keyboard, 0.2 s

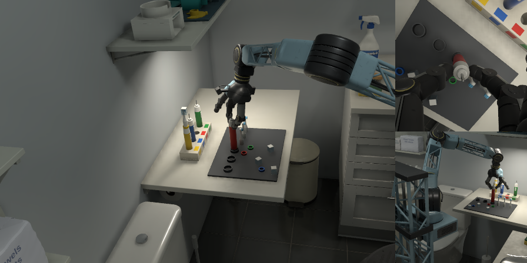R 44 815 1369, -26 96 -4, -31 -5 95, 21, tips 0 -23 176, 30 104 172, 0 21 178, -30 108 170. Base. Camera 1800, -6 52 85, 99 12 0

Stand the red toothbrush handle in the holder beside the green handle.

> a14 r10 w11 e6 x15 index 0 -1 1 ring 0 -3 1
